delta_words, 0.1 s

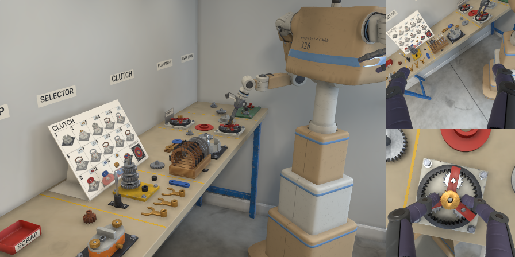R 207 588 1857, -36 93 9, 24 0 97, 34, tips 0 -26 146, 0 25 146. L 574 168 1131, -67 53 52, 73 32 61, 126, tips 0 75 146, 0 -74 147. Base. Camera 1511, 0 32 95, 100 0 0

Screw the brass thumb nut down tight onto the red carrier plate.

R left 1 away 1 ccw 5 tipright 1 open 1t500500500i500500500 L right 0
